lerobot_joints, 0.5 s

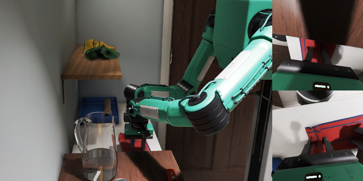R joints 20 6 -37 92 18 -102 36, 512 -57 14, 0 2 -100, -5 100 2, 42. L joints 55 31 -91 95 61 -66 -22, 508 75 16, 1 -17 -98, 100 0 1, 30. Torso joints 727. Base. Camera 639 1175 618, -10 -95 -30, -99 10 2
{"right_j1.pos": 19.7, "right_j2.pos": 6.4, "right_j3.pos": -37.2, "right_j4.pos": 91.5, "right_j5.pos": 17.8, "right_j6.pos": -102.5, "right_j7.pos": 35.5, "right_grip.pos": 38, "left_j1.pos": 55.3, "left_j2.pos": 30.7, "left_j3.pos": -90.5, "left_j4.pos": 95.5, "left_j5.pos": 61.0, "left_j6.pos": -66.0, "left_j7.pos": -21.7, "left_grip.pos": 27, "t1.pos": 727.0, "forward.pos": 0.0, "left.pos": 0.0, "turn_left.pos": 0.0}

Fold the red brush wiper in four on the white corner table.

{"right_j1.pos": 19.3, "right_j2.pos": 7.0, "right_j3.pos": -36.7, "right_j4.pos": 91.8, "right_j5.pos": 18.3, "right_j6.pos": -101.9, "right_j7.pos": 35.0, "right_grip.pos": 31, "left_j1.pos": 55.2, "left_j2.pos": 30.6, "left_j3.pos": -90.5, "left_j4.pos": 95.4, "left_j5.pos": 60.9, "left_j6.pos": -65.9, "left_j7.pos": -21.7, "left_grip.pos": 27, "t1.pos": 726.8, "forward.pos": 0.0, "left.pos": -0.1, "turn_left.pos": 0.0}
